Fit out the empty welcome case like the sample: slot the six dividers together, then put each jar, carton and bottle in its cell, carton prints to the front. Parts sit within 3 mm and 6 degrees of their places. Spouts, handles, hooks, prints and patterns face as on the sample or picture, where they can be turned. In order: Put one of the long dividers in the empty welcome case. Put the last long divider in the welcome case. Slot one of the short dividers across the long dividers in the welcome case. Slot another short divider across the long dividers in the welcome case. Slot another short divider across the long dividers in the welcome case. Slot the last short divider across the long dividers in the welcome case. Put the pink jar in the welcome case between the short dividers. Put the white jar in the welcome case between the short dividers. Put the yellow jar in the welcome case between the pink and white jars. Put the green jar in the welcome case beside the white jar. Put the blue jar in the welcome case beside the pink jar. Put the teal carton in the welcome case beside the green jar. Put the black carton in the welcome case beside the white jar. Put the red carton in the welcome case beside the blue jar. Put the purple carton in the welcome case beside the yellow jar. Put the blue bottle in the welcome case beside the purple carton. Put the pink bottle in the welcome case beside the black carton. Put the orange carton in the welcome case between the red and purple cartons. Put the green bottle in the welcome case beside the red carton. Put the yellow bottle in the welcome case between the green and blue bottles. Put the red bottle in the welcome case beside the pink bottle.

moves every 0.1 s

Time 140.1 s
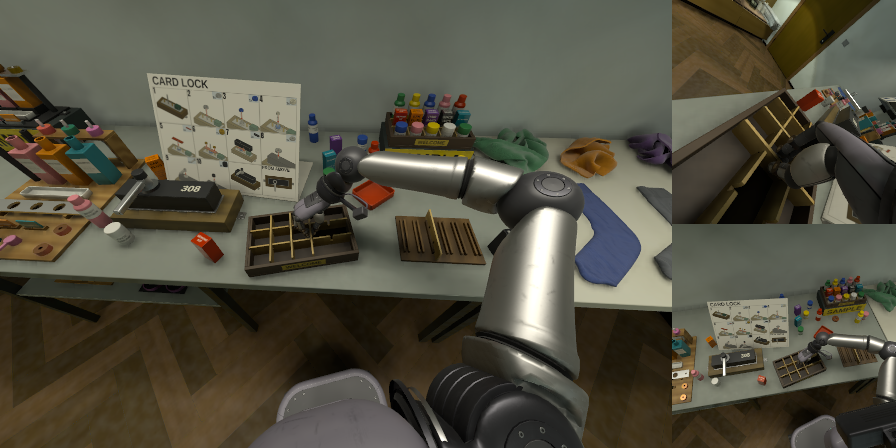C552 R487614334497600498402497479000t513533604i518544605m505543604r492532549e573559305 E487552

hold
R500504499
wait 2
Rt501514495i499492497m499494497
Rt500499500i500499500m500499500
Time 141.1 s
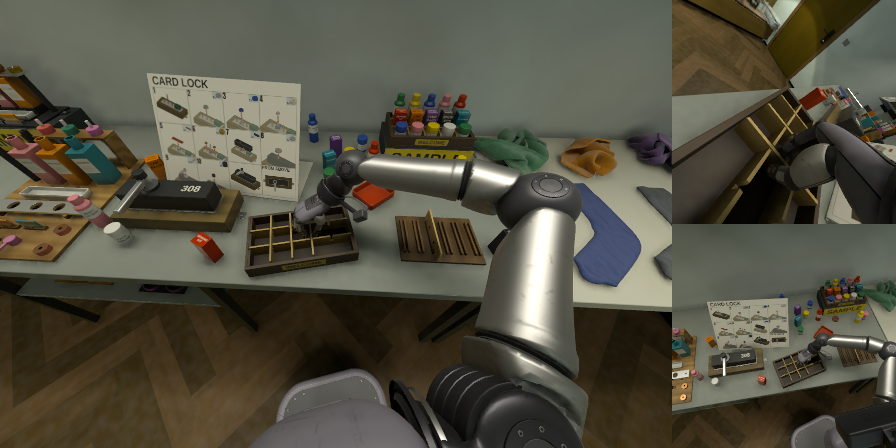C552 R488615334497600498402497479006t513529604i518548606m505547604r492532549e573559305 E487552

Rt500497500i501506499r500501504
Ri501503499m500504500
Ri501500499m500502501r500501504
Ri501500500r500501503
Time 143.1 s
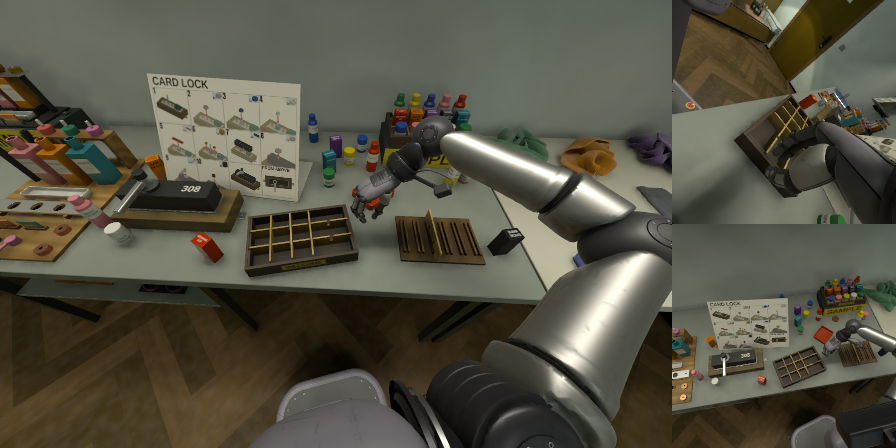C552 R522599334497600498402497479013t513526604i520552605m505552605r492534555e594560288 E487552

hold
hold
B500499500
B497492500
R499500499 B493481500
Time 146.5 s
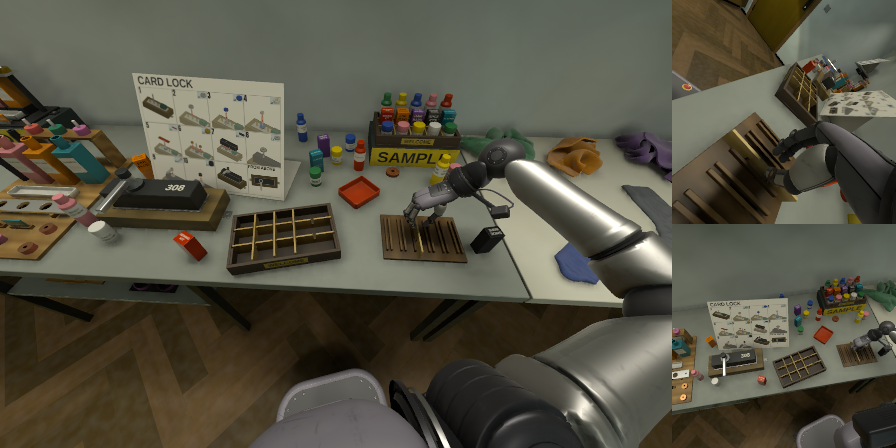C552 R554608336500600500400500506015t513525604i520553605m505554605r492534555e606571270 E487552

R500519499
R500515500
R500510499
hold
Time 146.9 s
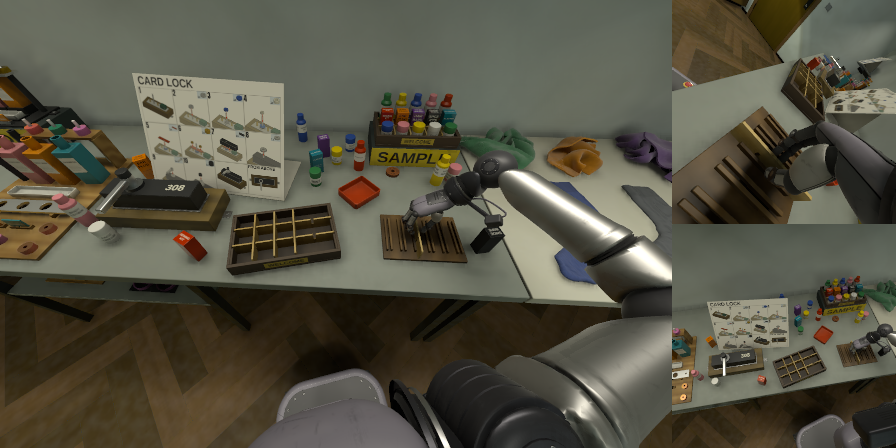C552 R554613336500600500400500506015t513525604i520553605m505554605r492534555e606572270 E487552

hold
R499500500
hold
hold
Rt500504500i500495500m500495500
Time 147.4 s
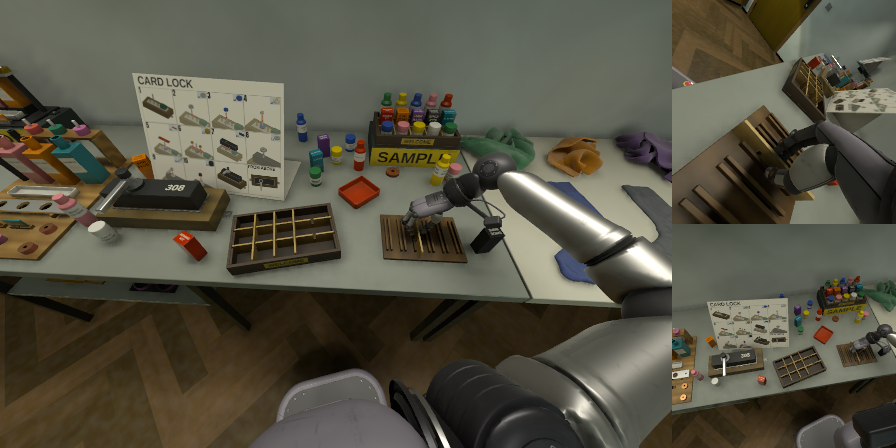C552 R554614336500600500400500506015t513525604i520553605m505554605r492534555e606572270 E487552

hold
Rt500504500i500495500m500495500
Rt500504500i500495500m500494500
Ri500495500m500495500
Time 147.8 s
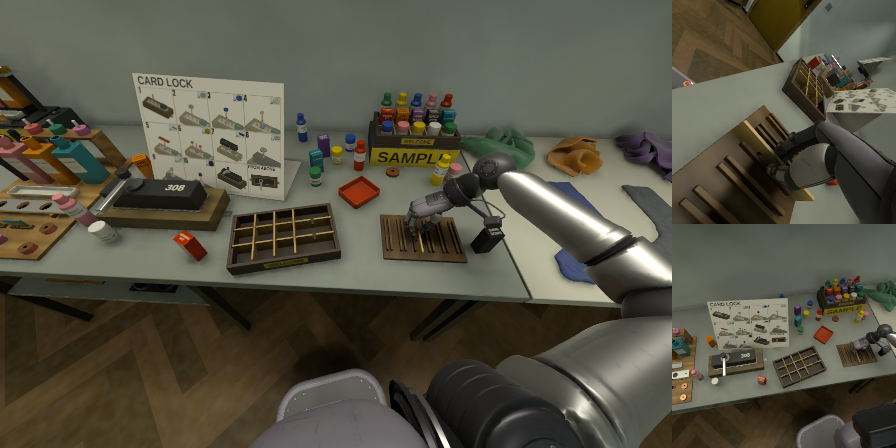C552 R554614336500600500400500506003t513530604i520547606m505547606r492534555e606572270 E487552

Rt500503500i500495500m500494500
Rt499500500i500497500m500499499
Rt501511496i499495498m499495497r500500499
Rt502522490i497491495m499490494r500500497
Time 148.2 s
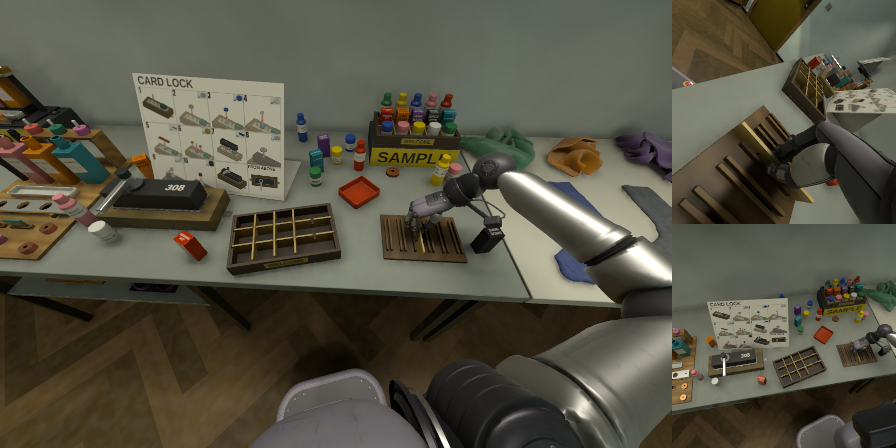C552 R554614336500600500400500506001t513531604i520544606m505545605r492534555e606572270 E487552

Rt504528485i497487493m499487492
Rt504526486
Rt503525487i496486493m498486492r500500498
Ri493487494r500500498
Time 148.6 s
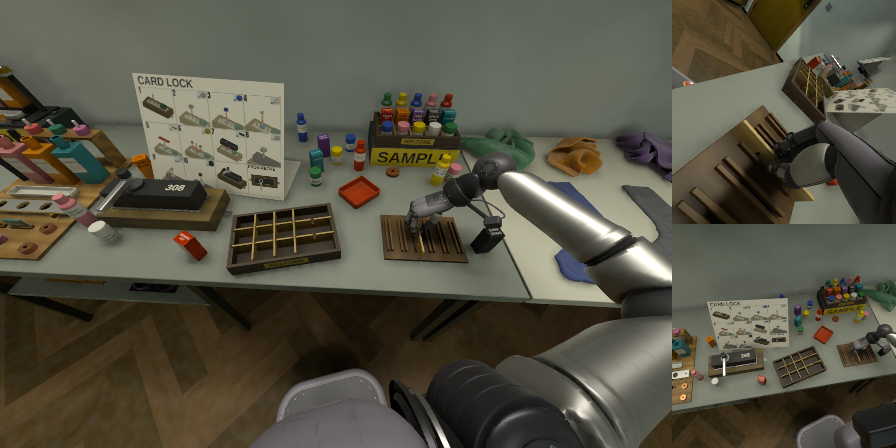C552 R554614336500600500400500506000t513533603i520544605m505544605r492534552e606572270 E487552

Rr500500498
hold
Rm498487493r500500498
hold
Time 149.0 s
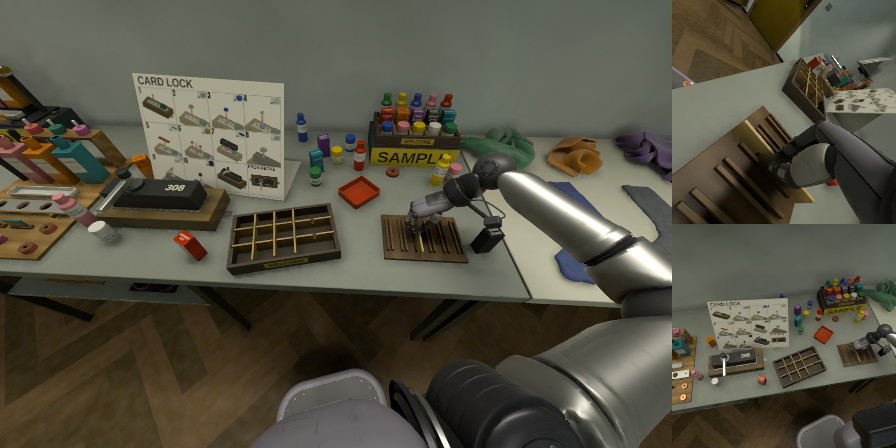C552 R554614336500600500400500506000t513533603i515544605m505544605r492534549e606572270 E487552

Rt503526487r500498499
hold
hold
hold
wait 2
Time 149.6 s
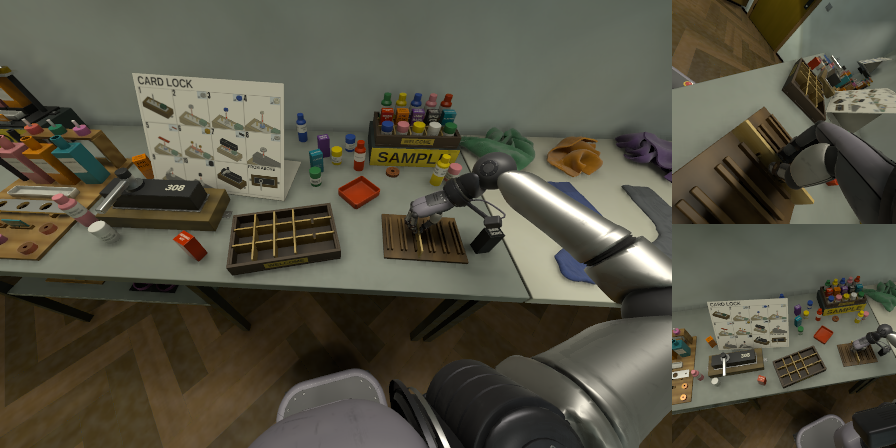C552 R554614336500600500400500506000t512533603i514544605m504544605r492532549e606572270 E487552

hold
hold
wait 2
R499491499
R498483500
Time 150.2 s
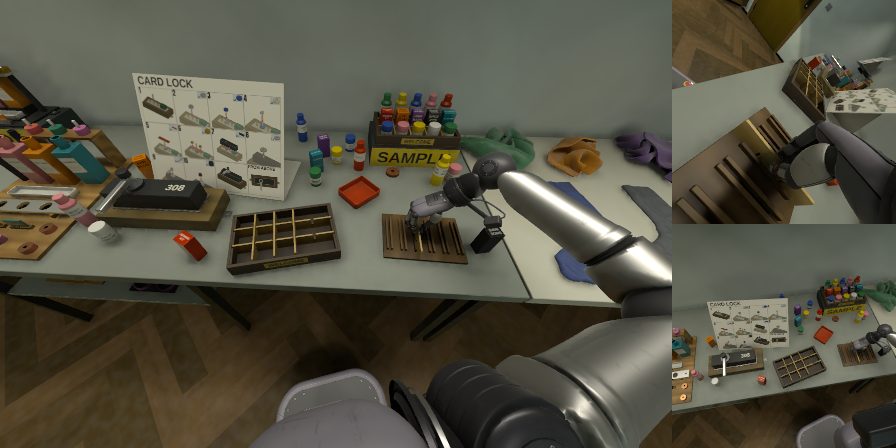C552 R554614336500600500400500506000t512533603i514544605m504544605r492532549e606572270 E487552

R494476500
R486473500500499500500
R469474500500497500500
R452477500500495500500
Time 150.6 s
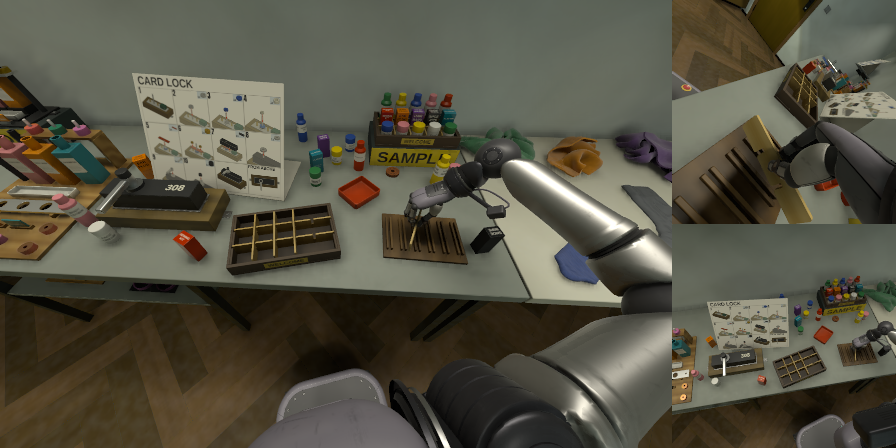C552 R550606336500600500400500505000t515534603i514545605m504542604r492532549e605570272 E487552

R439481501500494500500
R432485500500493500500e479479534
R429488500500493500500e473478538
R428491500500493500500e469480539
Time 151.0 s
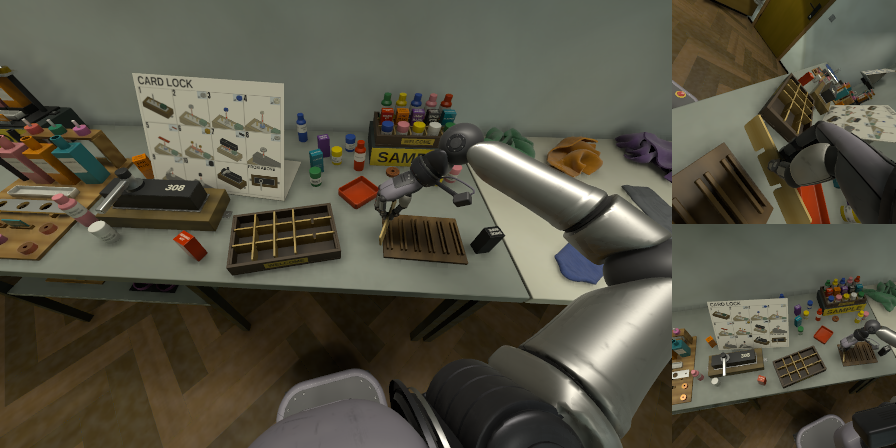C552 R531601336500600500400500498000t515535603i514545605m504542604r492532549e599563282 E487552

R428492500500492500500
R428494500500492500500
R428495501500493501500
R429499500500493501500
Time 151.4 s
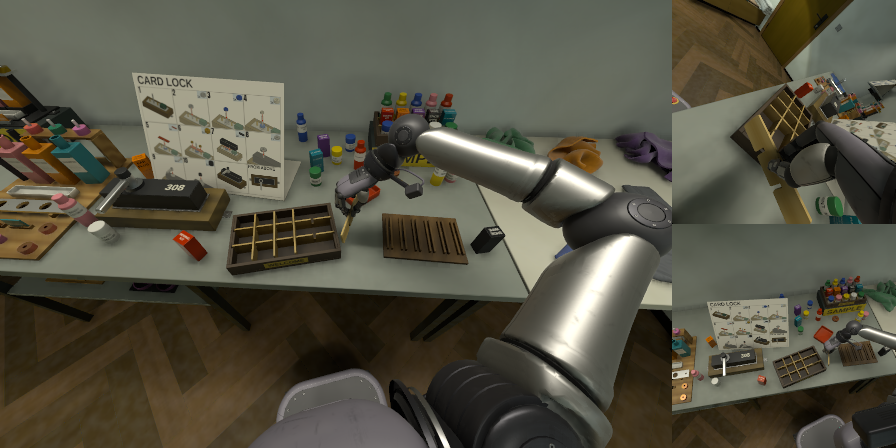C552 R509599337501600500401501489000t515535603i514545605m504542604r492532549e587556294 E487552

R435504500500494501500
R445509500501494500500
R463513499
R479513499
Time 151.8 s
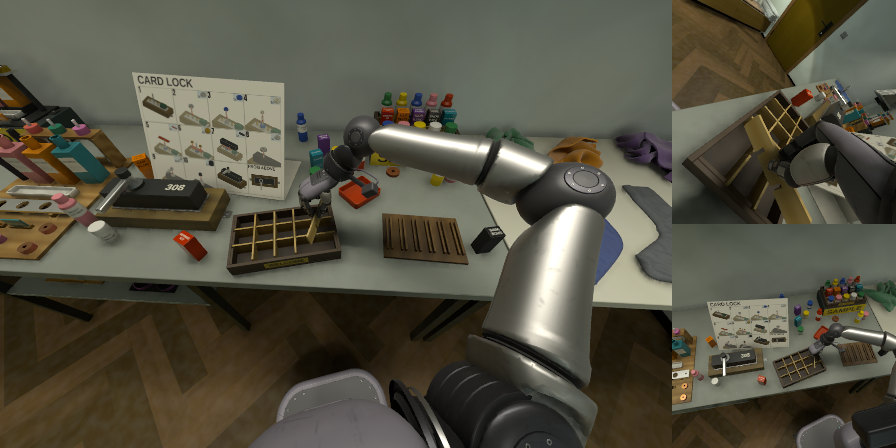C552 R491601337501600500401501483000t515535603i514545605m504542604r492532549e575553303 E487552

Re496507505
R497505499500500501500
hold
hold
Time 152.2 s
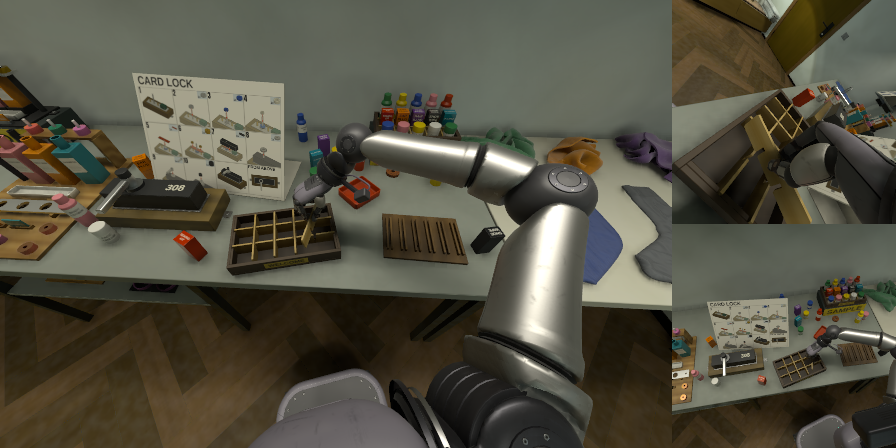C552 R489604337500600500402500483000t515535603i514545605m504542604r492532549e573555304 E487552

hold
hold
R499499499500499500500
R500500500500496501500
R500500500499494502500
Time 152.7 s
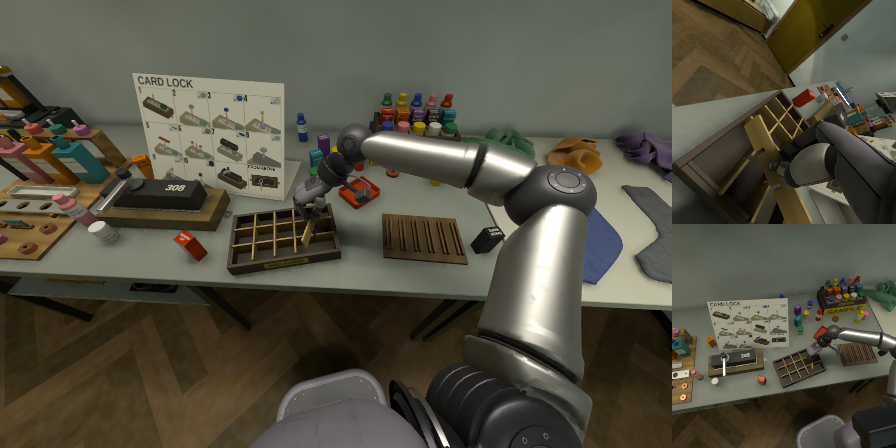C552 R489604337500600500402500481000t515535603i514545605m504542604r492532549e573555304 E487552

R500500500499493503500
R499501499499492503500
R499501499499492503500
R499500499499492502500
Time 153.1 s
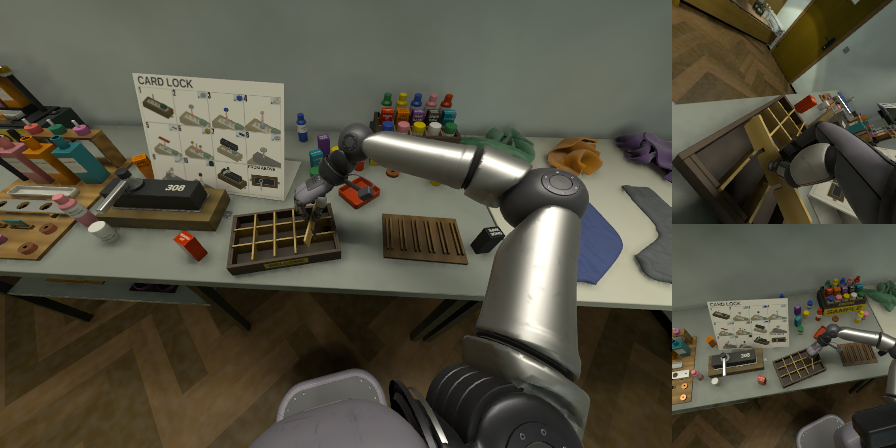C552 R489604337496600499404496474000t515535603i514545605m504542604r492532549e573557305 E487552

R500500499499492502500
R500500499499492502500
R500501500499492503500
R500501499498492503500
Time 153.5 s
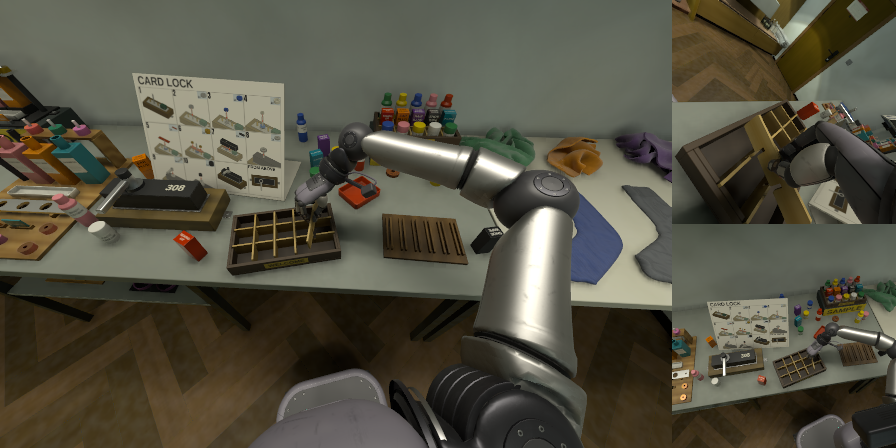C552 R489604337494600497406493465000t515535603i514545605m504542604r492532549e572559306 E487552

R499500500498492503500
R499500499498492502500
R499501499499492502500
R500501499499492502500
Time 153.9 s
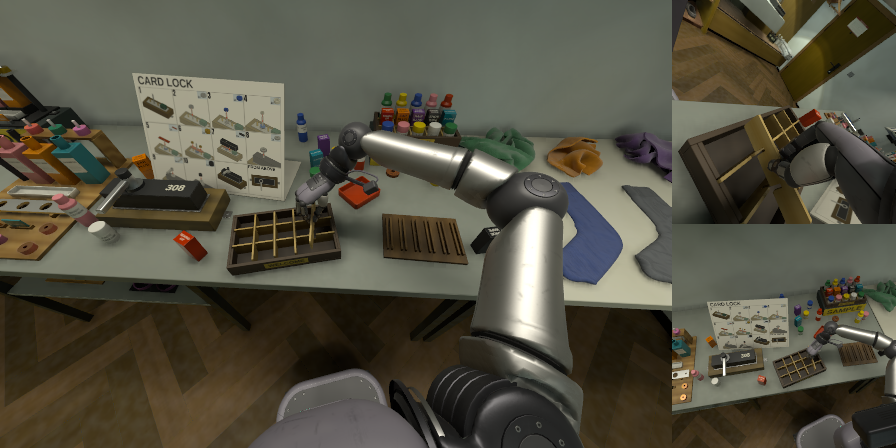C552 R489605337492599494410490458000t515535603i514545605m504542604r492532549e571560307 E487552

R500500499499492503500
R500500499498491503500
R499501499498491502500
R499501500498492502500
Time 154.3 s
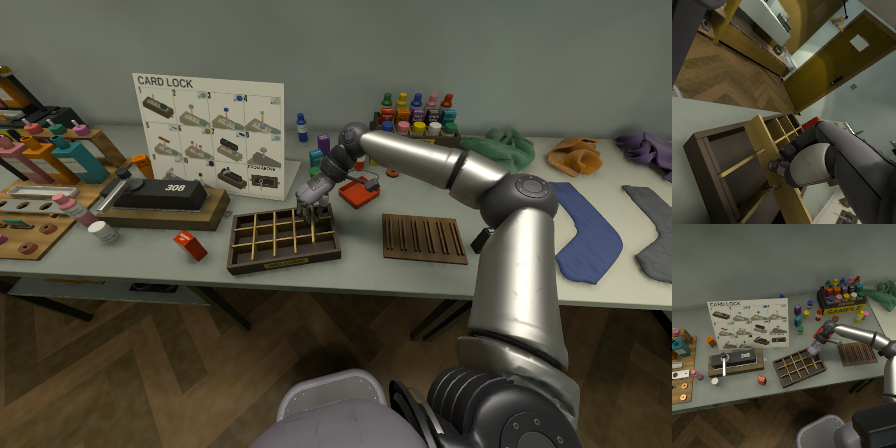C552 R489605337489599492415486450000t515535603i514545605m504542604r492532549e569562308 E487552

R499502500498493502500
R499503500
R500504499
R500505499500499500500
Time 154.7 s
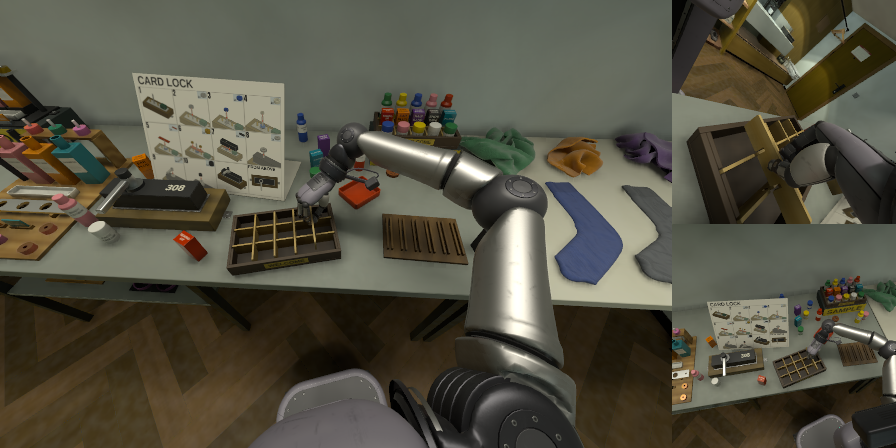C552 R489606337488599489418484445000t515535603i514545605m504542604r492532549e567563309 E487552

R500506499
R499507499
R499508499
hold
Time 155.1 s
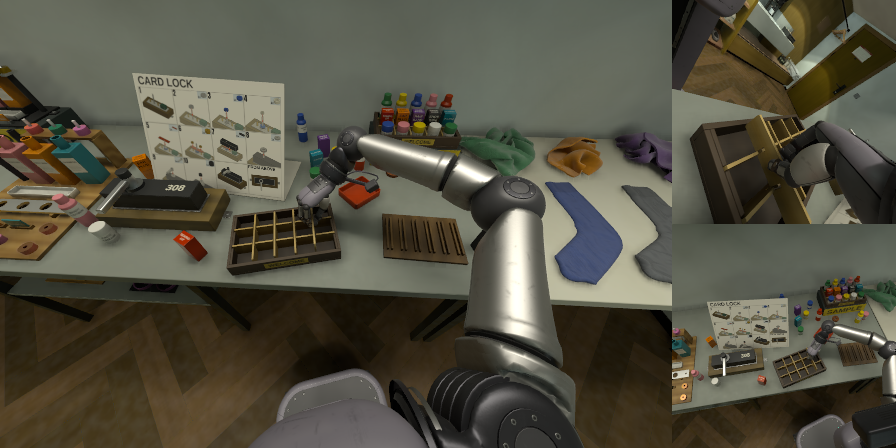C552 R489608337488599489418484444000t515535603i514546605m504542604r492532549e567564309 E487552

R499504499
hold
hold
hold
hold
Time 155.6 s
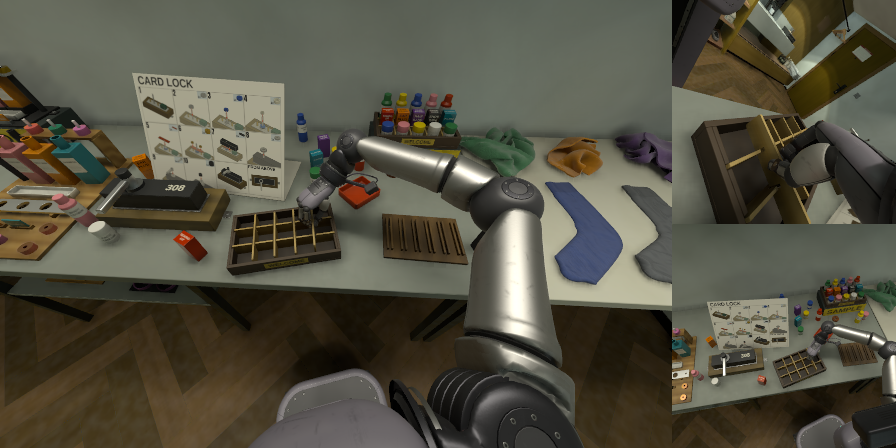C552 R489609337488599489418484445000t515535603i514546605m504542604r492532549e567564309 E487552

hold
R499500499501498500500
R499501499501496500500
R499503499501495501500
R499504499
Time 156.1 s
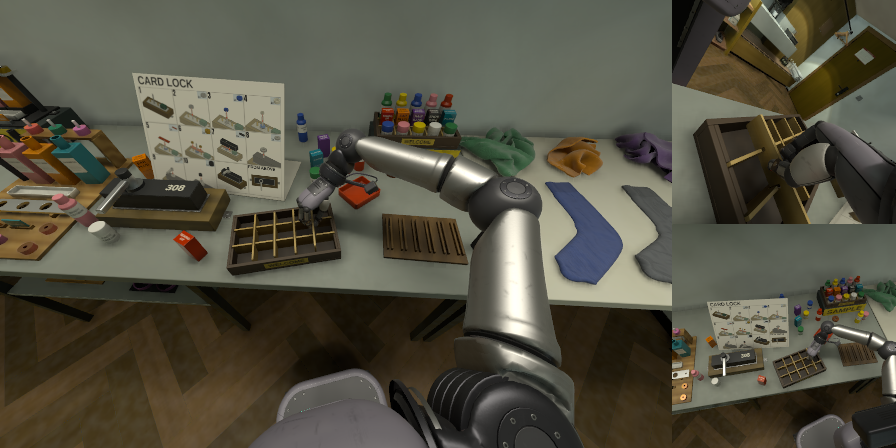C552 R489610337488599490420484443000t515535603i514546605m504542604r492532549e567565309 E487552

R499505499
R499506499
R499507499
R499508499
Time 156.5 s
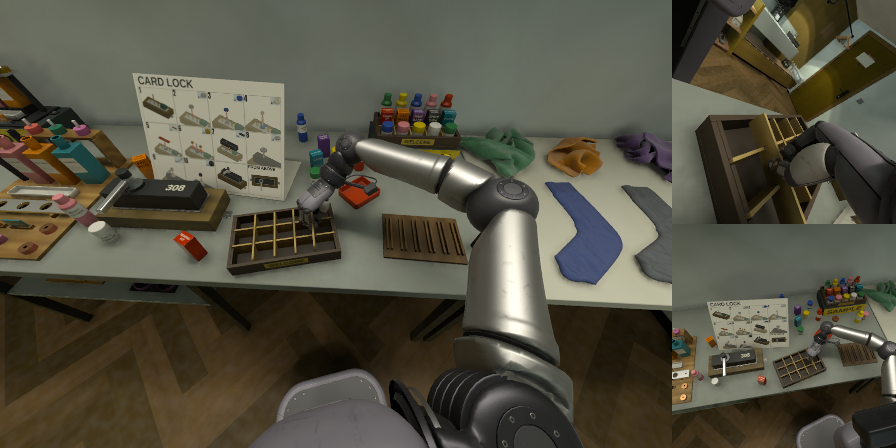C552 R489611337487599490421484441000t516535603i514546605m504541604r492532549e566565310 E487552

R500509499
R500510498500500499500
R499509498
R499509498
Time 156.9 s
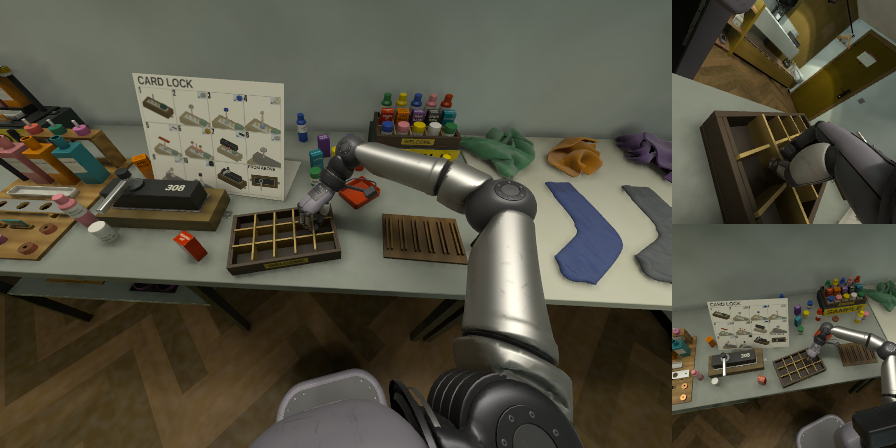C552 R489614337488599490421484441000t516535603i514546605m504541604r492532549e566566310 E487552

R499506499
hold
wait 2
Rt500518491i502488495m500492495
Rt500506498i501496499m500497499
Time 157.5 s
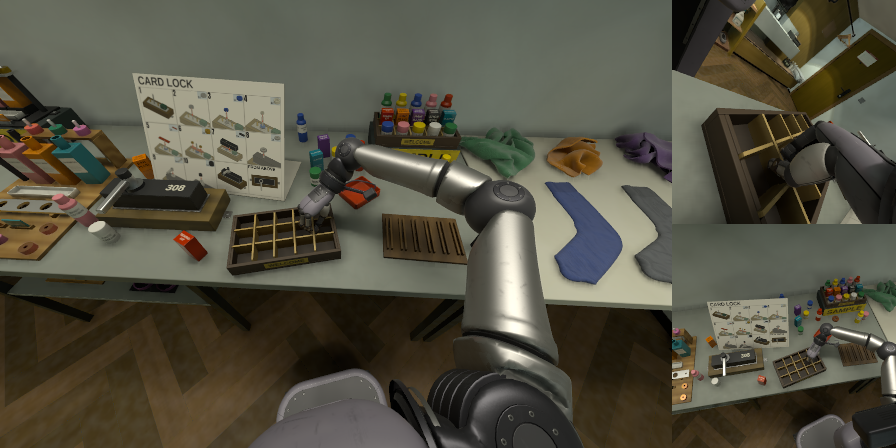C552 R489615337488599490421484441000t516535603i514546606m503541604r492532549e566567310 E487552

Rt500499500i500501500m500501500
Rt500498500i499502500m500502500
Rt499497500i499503500m500503500
Rt499496500i499504500m500504500
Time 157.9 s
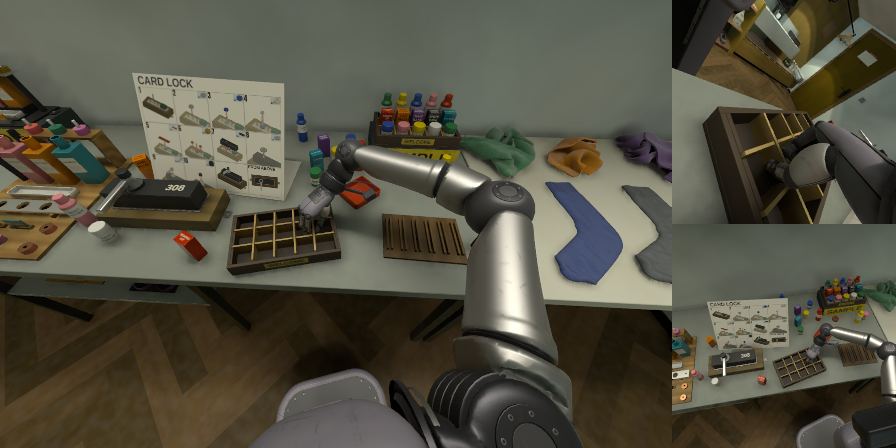C552 R489615337488599490421484441002t517532603i513549606m503544604r492532549e566567310 E487552

Rt497494501i502504500m500507501r500501503
Ri503503500m500506501r500501504
R499497499t497497501i504502500m501505501r500501504
R500489499i504501500m502503500r500501504
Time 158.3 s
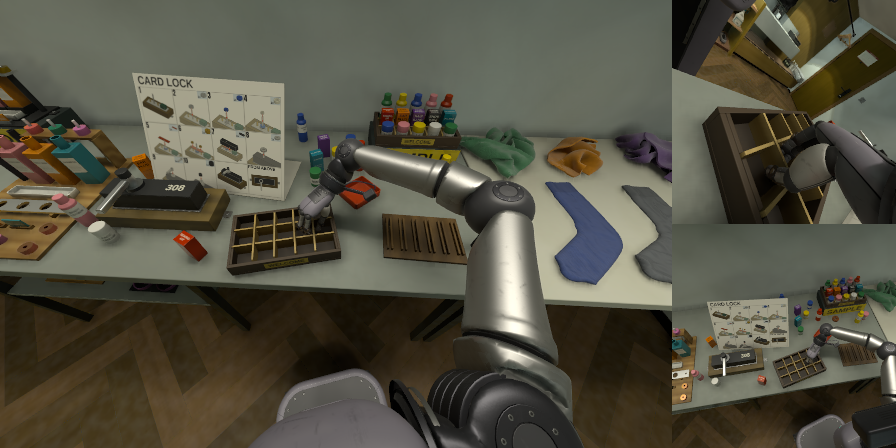C552 R489615337488599490421484441012t513527604i517552606m504551605r492533553e566567310 E487552

R501479500500502500500
R508469504501507500500i502500500
R516463508501513499500
R525465512501520499500e528489485
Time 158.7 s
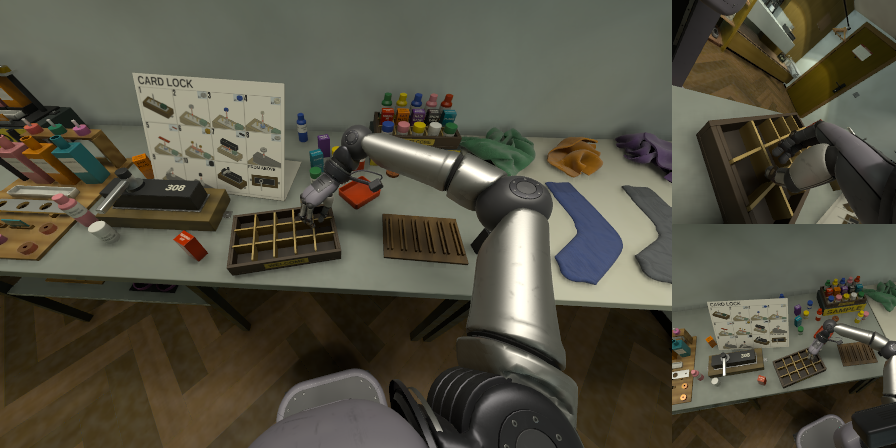C552 R492606339488599491416485447013t513527605i519553606m505552605r492533555e569563308 E487552

R530472514501524499500e532492482
R533480516501526499500
R534485517501526499500
R534489517500526499500
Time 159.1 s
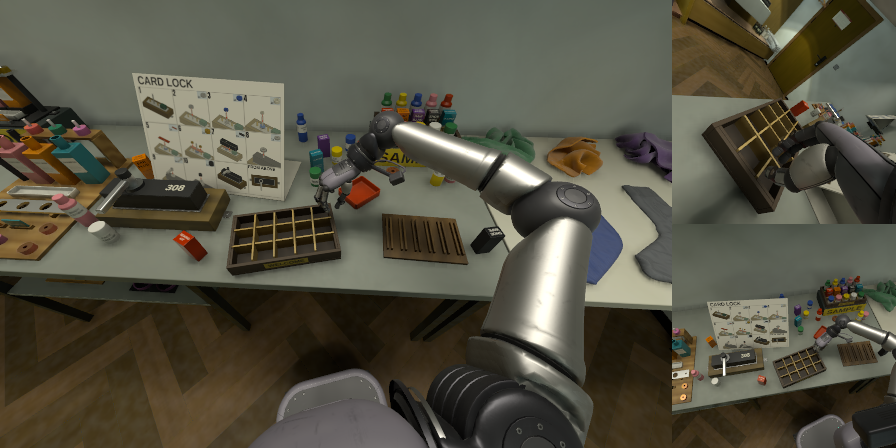C552 R501600343487599495406486469013t513527605i519553606m505552605r492533555e579561302 E487552

R534492517500526499500
R534493517500527499500
R534494517500527498500
R534494517500527498500
